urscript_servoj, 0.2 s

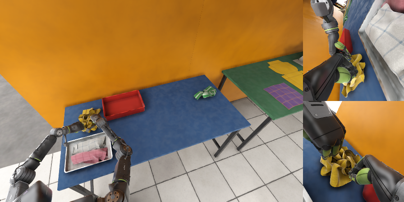R joints 63 15 -51 54 46 -42 6, 732 -86 853, 28 14 -95, 87 37 31, 0, tips 15 42 125, 22 49 125, 7 49 126, -12 47 122, -28 49 109. L joints 73 14 -72 50 92 -43 -67, 694 22 853, 48 -4 -88, -14 98 -12, 0, tips 15 -48 123, 21 -53 126, 5 -45 125, -13 -47 122, -28 -49 109. Torso joints 354. Base. Camera -91 -360 1909, 64 -19 -74, -30 -95 -2
servoj([1.1022, 0.2628, -0.8899, 0.9485, 0.8096, -0.7333, 0.1055]) # right
rq_move(255) # right
set_thumb([0.015, 0.042, 0.125]) # right
set_index([0.022, 0.049, 0.125]) # right
set_middle([0.007, 0.049, 0.126]) # right
set_ring([-0.012, 0.047, 0.122]) # right
set_little([-0.028, 0.049, 0.109]) # right
servoj([1.2817, 0.2516, -1.2559, 0.8725, 1.6106, -0.7469, -1.1754]) # left
rq_move(255) # left
set_thumb([0.015, -0.048, 0.123]) # left
set_index([0.021, -0.053, 0.126]) # left
set_middle([0.005, -0.045, 0.125]) # left
set_ring([-0.013, -0.047, 0.122]) # left
set_little([-0.028, -0.049, 0.109]) # left
set_torso([0.354])
set_base([0.000, 0.000, 0.0000])

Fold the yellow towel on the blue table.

servoj([1.1126, 0.2968, -0.8732, 1.0001, 0.8534, -0.7585, 0.0716]) # right
set_thumb([0.020, 0.077, 0.105]) # right
set_index([0.018, 0.029, 0.116]) # right
set_middle([0.005, 0.037, 0.120]) # right
servoj([1.2946, 0.2828, -1.2403, 0.9111, 1.6145, -0.7576, -1.0812]) # left
set_thumb([0.020, -0.077, 0.105]) # left
set_index([0.019, -0.030, 0.116]) # left
set_middle([0.005, -0.037, 0.120]) # left
set_base([0.000, 0.000, -0.0001])
